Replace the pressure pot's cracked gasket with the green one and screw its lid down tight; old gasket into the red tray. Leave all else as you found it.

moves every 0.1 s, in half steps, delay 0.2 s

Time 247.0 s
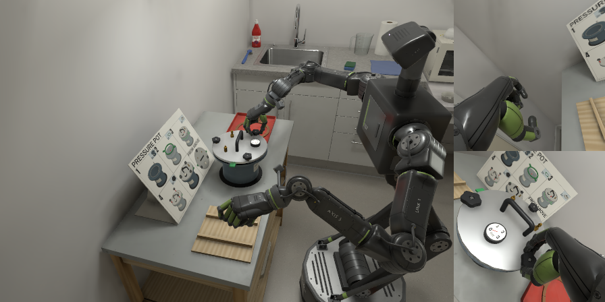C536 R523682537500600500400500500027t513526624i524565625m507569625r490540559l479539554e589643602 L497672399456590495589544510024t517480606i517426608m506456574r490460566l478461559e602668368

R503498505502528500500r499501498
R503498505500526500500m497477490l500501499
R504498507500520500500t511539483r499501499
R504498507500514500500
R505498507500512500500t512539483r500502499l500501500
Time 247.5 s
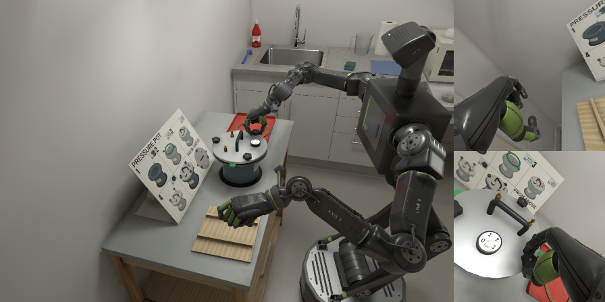C536 R523682536499600500403500525026t510526623i524564625m508570625r490541557l479540552e585642598 L497672399456590495589544510024t517480606i517426608m506456574r490460566l478461559e602668368

R505498507502512498500
R505498507502512498500
R505498507500512500500
R505498507500512500500
R505498507500512498500
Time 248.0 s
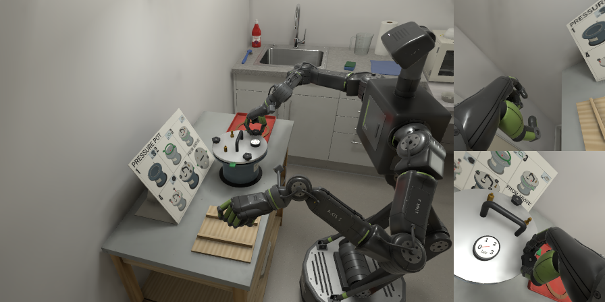C536 R523682536500600500406500535026t513526624i524565625m506570625r490543556l478542551e583642596 L496672399456590495589544510024t517480606i517426608m506456574r490460566l478461559e602668368

R505498507500512498500
R505498507502512500500
R506498509502512500500
R506498509500512500500
R505498507500512500500t510538482i497482493
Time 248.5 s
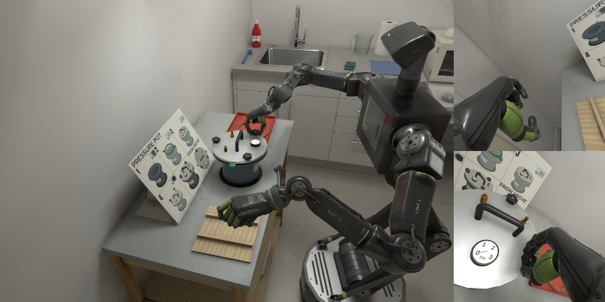C536 R523682536499600500410499543026t513527624i524565625m506570626r490543556l478542551e582642594 L496672399456590495589544510024t517480606i517426608m506456574r490460566l478461559e602668368

R507498507500512498500
R507498507500512498500
R505498507502512500500
R507498507502512500500
R507498507500512498500
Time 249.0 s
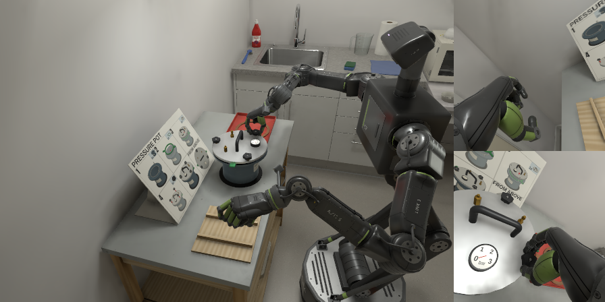C536 R523682536499600499414500551025t515527624i524565625m506570626r490543556l478542551e580642593 L496673399457590495589544510024t517480606i517426608m506456574r490460566l478461559e602668368

R508498509500512498500
R508498509500512498500
R507498507500514500500e492492489
R507498507502514500500e492488491
R507498507502512498500e492492489
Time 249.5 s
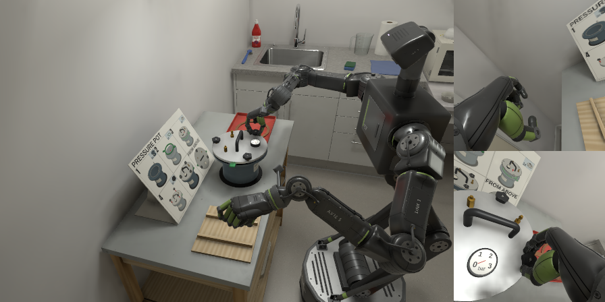C536 R523682537499600500418500558025t515527624i524565625m506570626r490543556l478542551e579643591 L496673399457590495589544510024t517480606i517426608m506456574r490460566l478461559e602668368

R507498507500512498500e495494493
R508498509500512498500e495490493
R508498509500514498500e492488489
R508498509502514498500e492490489
R510498508502512498500e495496493
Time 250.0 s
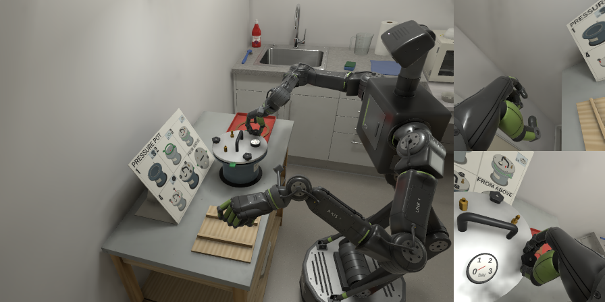C536 R523682536499600500424500565025t515527624i524565625m506570626r490543556l478542551e578640589 L496672399456590495589544510024t517480606i517426608m506456574r490460566l478461559e602668368

R508498509500512500500e492494491
R503498504500498500500e498500498
hold
hold
hold
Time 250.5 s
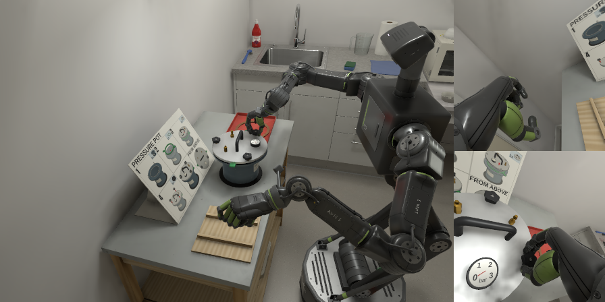C536 R522682536499600500426499567025t515527624i524565625m506570626r490543556l478542551e577638588 L497673399456590495589544510024t517480606i517426608m506456574r490460566l478461559e602669368

hold
R502498502500500500500
hold
hold
hold
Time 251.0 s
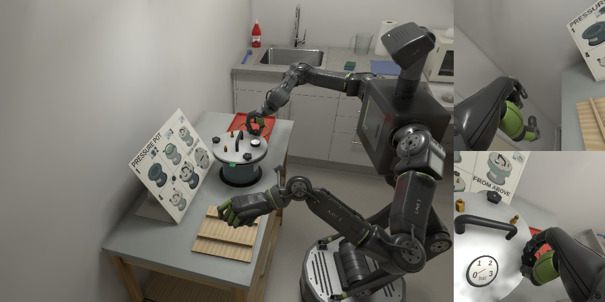C536 R522682536499600500426499567025t515527624i524564625m505570626r490543556l478542551e577638588 L497672399456590495589544510024t517480606i517426608m506456574r490460566l478461559e602669368

R502498502500500500500
hold
hold
hold
Rt509532487i497484494m500479491
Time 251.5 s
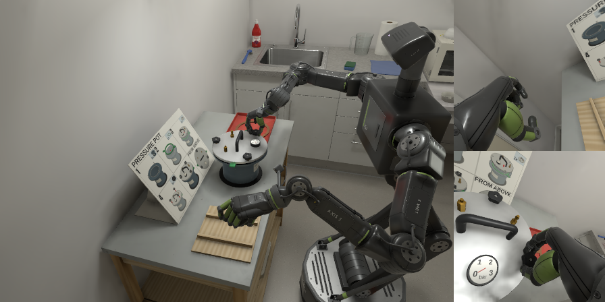C536 R522682536499600501425499566025t515527624i524565625m506570626r490543556l478542551e577638588 L497672399456590495589544510024t517480606i517426608m506456574r490460566l478461559e602669368

Rt504514496i499493498m500491497
Rt500499500i500501500m500501500
Rt500497500i500503500m500503500
Rt500496500i500505500m500505500
Rt501486500i500515500m500513500r500498504l501498502
Rt501485500i500516500m500513499l501497503
Rt500490500i500511500m500506499r500498507l500498505
Rr500500504
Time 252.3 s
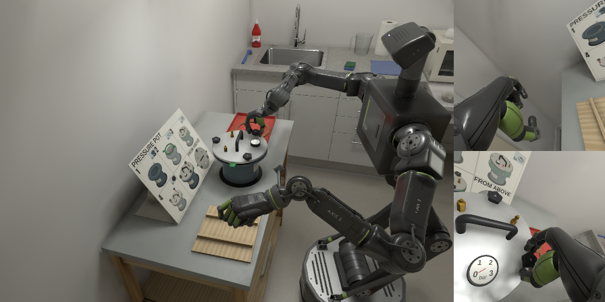C536 R522682536499600500425499567045t515517624i524575625m506580626r490542557l478540552e577638588 L497672399456590495589544510024t517480606i517426608m506456574r490460566l478461559e602669368

Rm501498500r500500504l500500502
Rl501500502
Rr500500502
Rr500500502
Rl500500502
Rr500499501
R502496502r500499501
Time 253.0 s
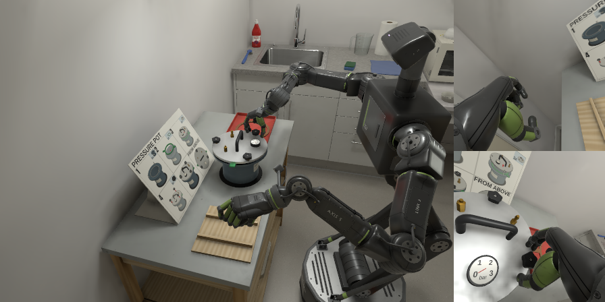C536 R522682536499600500425499567057t515511624i524582625m507583625r490541565l479539558e577638588 L497672399456590495589544510024t517480606i517426608m506456574r490460566l478461559e602669368

R503476504
R503450504500492500500e505456503
R505440503500476500500e516450517
R505444503500460500500e524470528
R502452500498454498500e527482531
R499458496498452498500
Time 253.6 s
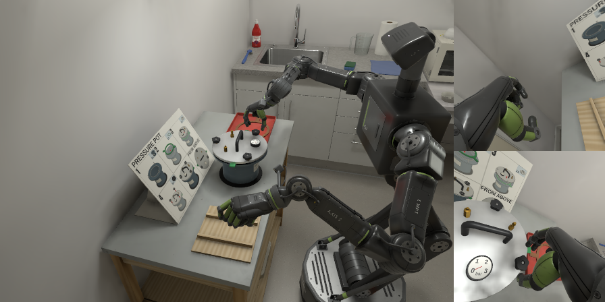C536 R523672536499600501418499557057t515511624i524582625m507583625r490540566l478539559e578632590 L497672399456590495589544510024t517480606i517426608m506456574r490460566l478461559e601669368

R498468488500450500500
R496480478500450502500
R493494467500452500500
R492504459500452500500
R493508456498452500500
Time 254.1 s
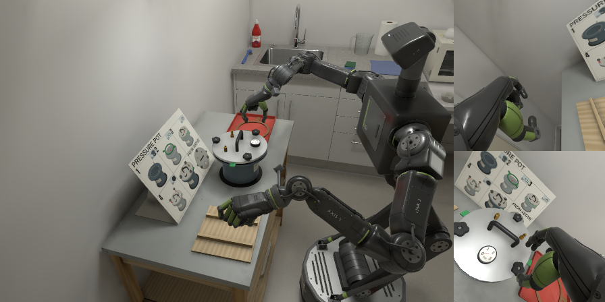C536 R521664533499600500401499513057t515511624i524582625m507583625r490540566l478539559e584629596 L497672399456590495589544510024t517480606i517426608m506456574r490460566l478461559e601669368

R493510456498452500500
R491510457498452500500
R491510455500452500500
R491508455500452500500
R491510455498452500500
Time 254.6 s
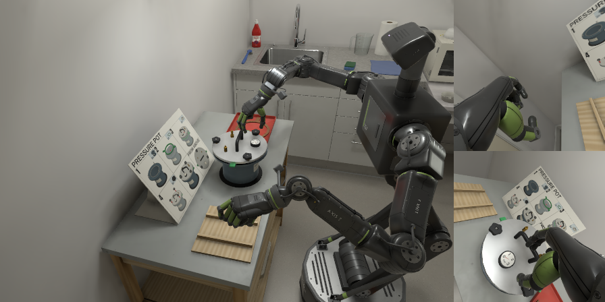C536 R519667520500600500405500467057t515511624i524582625m507583625r490540566l478539559e581633593 L497672399456590495589544510024t517480606i517426608m506456574r490460566l478461559e601669368

R491510457498450500500
R491510457500450500500
R491510457500452500500
R491510455498452500500
R491510455498450500500
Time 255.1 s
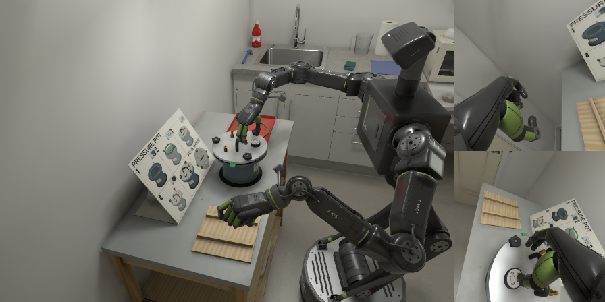C536 R515670507501600501430501428057t515511624i524582625m507583625r490540566l478539559e575637586 L497672399456590495589544510024t517480606i517426608m506456574r490460566l478461559e601669368

R491510457500452502500
R495516464500460502500
R497520476500472500500
R500516490500486500500
hold
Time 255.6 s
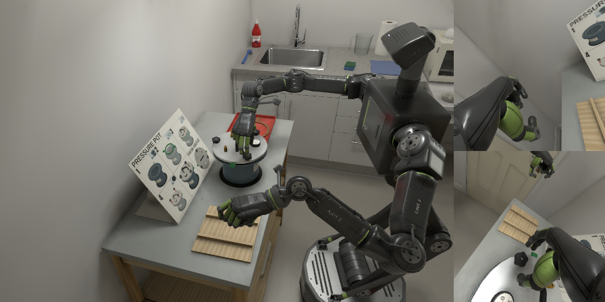C536 R513674495500600501466501406057t515511624i524582625m507583625r490540566l478539559e569641573 L497672399456590495589544510024t517480606i517426608m506456574r490460566l478461559e602669368

hold
hold
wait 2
R500498502
hold
hold
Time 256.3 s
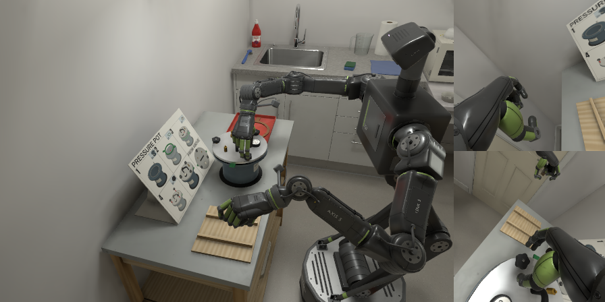C536 R512675494500600501469501405057t515511624i524582625m507583625r490540566l478539559e568643571 L497672399456590495589544510024t517480606i517426608m506456574r490460566l478461559e602669368

R502512502498498500500t500504500i499496500m500497500
R500526502498496500500t500506500i499495500m500495500
R501528504500498500500i500495500e500508498
R502518502t500505500i500495500m500495500
R502508502i500496500m500495500
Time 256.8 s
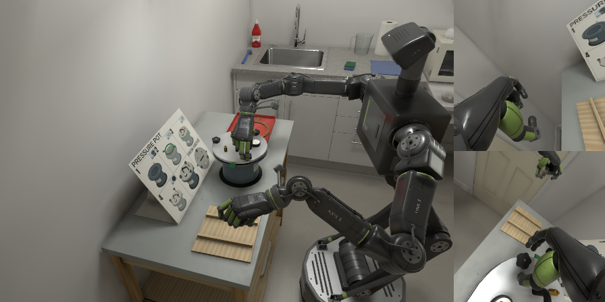C536 R512678494500600500471500404051t515513624i524579625m507580625r490540566l478539559e568645571 L497672399456590495589544510024t517480606i517426608m506456574r490460566l478461559e602669368

Rt500504500i500495500m500495500
Ri500496500m500495500
Rt500503500i500496500m500495500
Rt500503500i500496500m500495500
Rt500503500i500496500m500495500
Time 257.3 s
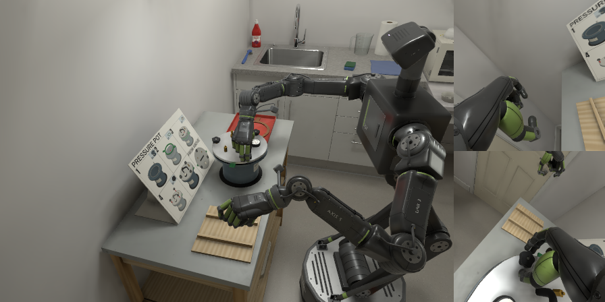C536 R512681494500600500471500404038t515519624i524572625m507573625r490540566l478539559e568645571 L497672399456590495589544510024t517480606i517426608m506456574r490460566l478461559e602668368

Rt500503500i500501500m500501500
Rt500503501i500501500m500501500
Rt500506499i499496499m500495498
Rt502522494i499487497m499486495r500500498l501501498
Rt504536486i498479494m499479492r500500497
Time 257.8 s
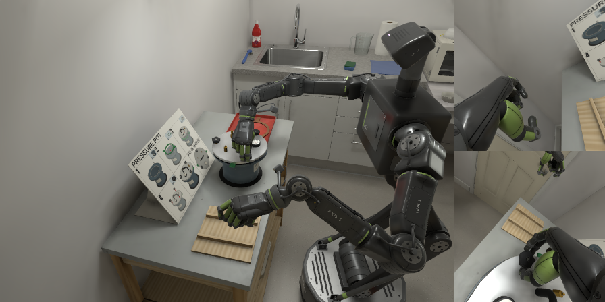C536 R512681494500600500471500404033t515522624i524571625m507571625r490540566l478539559e568645571 L497672399456590495589544510024t517480606i517426608m506456574r490460566l478461559e602668368

Rt504539483i498478493m499478491l501500497
R503496504500502500500t505540483i497478493m499478491r500500497l500500498
R505496503500512500500r500500497l500500498
R505496503500522502500l500500498
R503496504500526502500t507540482m499478490r500500497l501501498
R501498504500528500500
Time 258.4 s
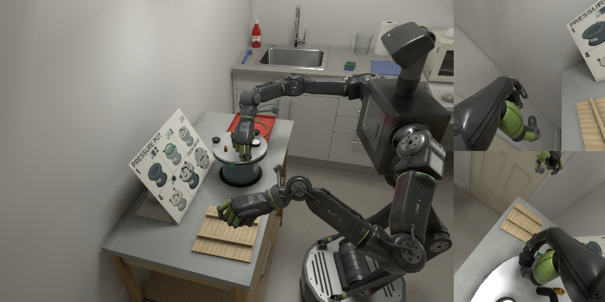C536 R512681494500600500465500406027t513525624i525567625m506568625r490540561l479540555e568645572 L497672399456590495589544510024t517480606i517426608m506456574r490460566l478461559e602668368

R501498504500530500500m498477490r500501497l500501498
R499496506500530500500
R499496506500530500500
R497496507500530502500t512540482i496482493m500476489r500501498l500501498
R499496506500522502500
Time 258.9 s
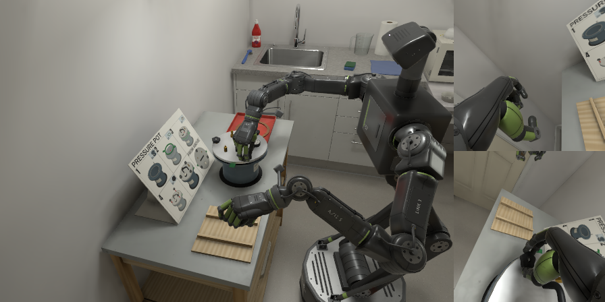C536 R512681494501600500442501418026t510526624i525565625m504569626r490541558l479541553e569644575 L497672399456590495589544510024t517480606i517426608m506456574r490460566l478461559e602669368

R497496507500516500500
R499496506500512500500t514539482i495480492r499501499
R501496506500512500500
R501496506500512500500t515539482r499502499
R499496506502512500500e497490495
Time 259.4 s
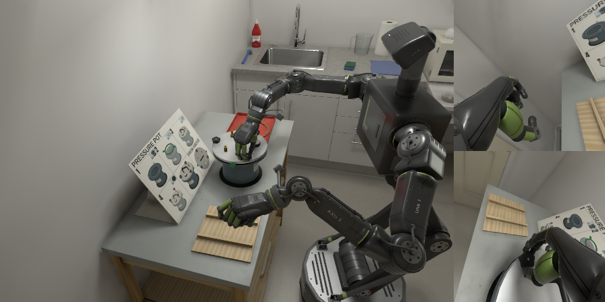C536 R512681494500600500430500428026t509526623i526566625m507568626r490542556l478542551e570643576 L497672399456590495589544510024t517480606i517426608m506456574r490460566l478461559e601669368

R499496506502512502500t517540482r500501500
R499496506500512502500
R500496508500514500500t518540481m497476489
R500496508500514500500
R501498504500496500500t519540481
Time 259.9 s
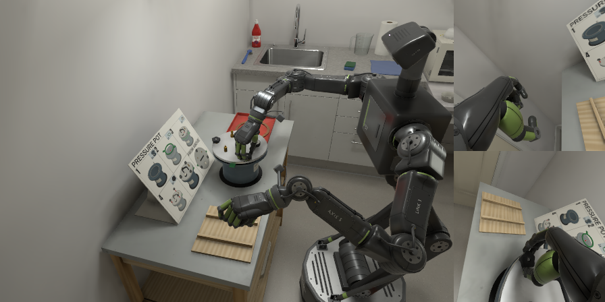C536 R512681494500600500425500434026t509526623i526565625m508569626r490543556l478542551e570641576 L497672399456590495589544510024t517480606i517426608m506456574r490460566l478461559e602668368

hold
hold
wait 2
Rt511524492i497488496m502487495
Rt501502500i500499500m500499500
Rt500498500i500502500m500502500
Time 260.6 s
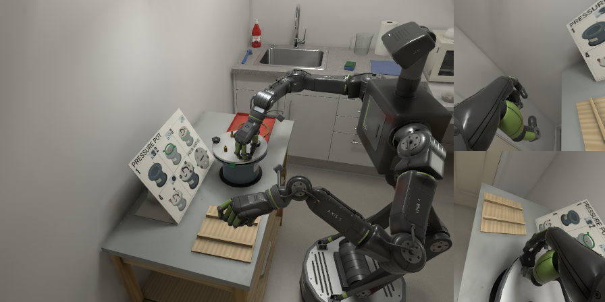C536 R512681494500600500426500433026t512526624i525566625m503568626r490543556l478542551e570642576 L497672399456590495589544510024t517480606i517426608m506456574r490460566l478461559e601668368

Rt500496500i500504500m499504500
Rt501491500i499509500m500509500r500499502l500499501
R502498502t503484500i500517500m501514500r500498503l500498504
Rt503489500i499514500m502510500r500498507l501497504
Rt502495500i499507500m503505499r500500505l501499505
Rt501500500i499500500r500499503
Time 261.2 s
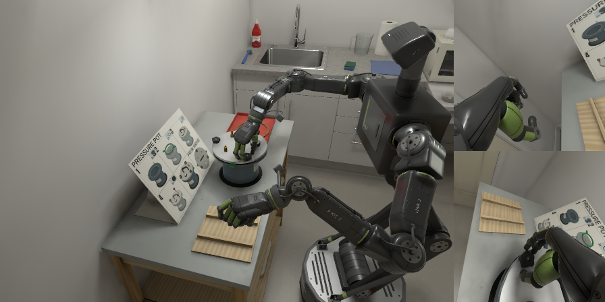C536 R512681494500600500425500434046t512516624i525576625m503577626r490542558l478541552e570642576 L497672399456590495589544510024t517480606i517426608m506456574r490460566l478461559e602668368

Ri499498500r500500502l500500503
Rr500500502
Rr500500502l500500502
Rr500500502
Rl501500501
Rr500499501
R502484502
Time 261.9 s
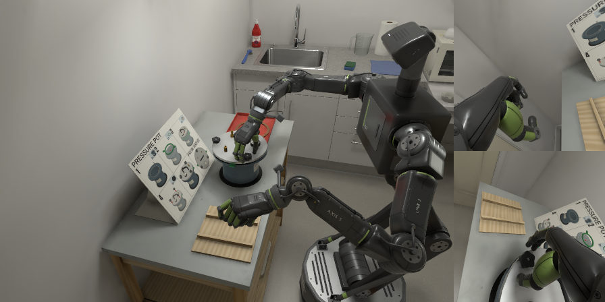C536 R512681494500600500425500434057t515511624i524582625m506582625r490541565l478539559e570642575 L497672399456590495589544510024t517480606i517426608m506456574r490460566l478461559e602668368

R502452502
R496424509500498502500
R485414519500494502500
R468434535500494500500
R444478558500494500500
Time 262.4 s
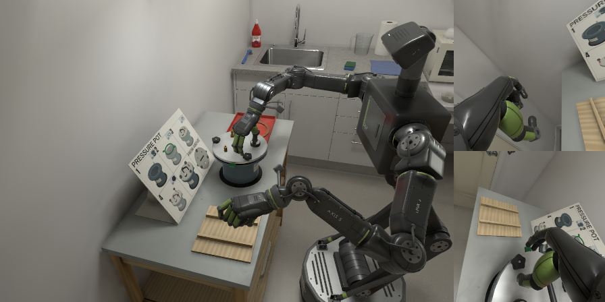C536 R510668496500600500426500432057t515511624i524582625m506582625r490540566l479539559e569636575 L497672399456590495589544510024t517480606i517426608m506456574r490460566l478461559e602668368

R429514573500494500500
R424526578500496500500e496512493 Le498504502
R425524576500496502500
R425522576500494502500
R436526568
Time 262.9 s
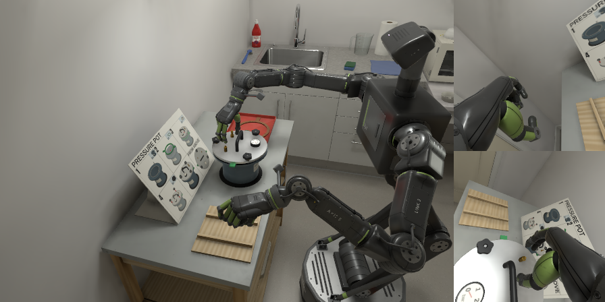C536 R494668512500600500429500429057t515511624i524582625m506582625r490540566l479539559e569636574 L496672399456590495589544510024t517480606i517426608m506456574r490460566l478461559e602669368

R453530552502498502500
R472524534502498502500
R491512516
R501502506
hold
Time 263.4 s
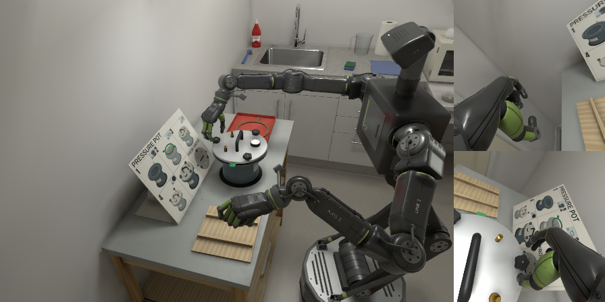C536 R480675525500600500432500427057t515511624i524582625m506582625r490540566l479539559e566639565 L497672399456590495589544510024t517480606i517426608m506456574r490460566l478461559e602669368

hold
R503512504500490500500t500506500i500495500m500495500
R503526504500482500500
R505528503i500495500
R505518503t500504500i500495500m500495500
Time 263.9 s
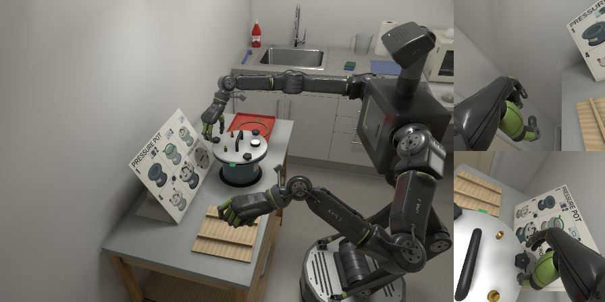C536 R480678526500600500436500423052t515513624i524580625m506580625r490540566l479539559e565639564 L497672399456590495589544510024t517480606i517426608m506456574r490460566l478461559e602669368

R503508504t500504500i500495500m500495500
Ri500495500
R504498501t500504500i500495500m500495500
Rt500504500i500495500m500496500
Rt500504500i500495500m500496500
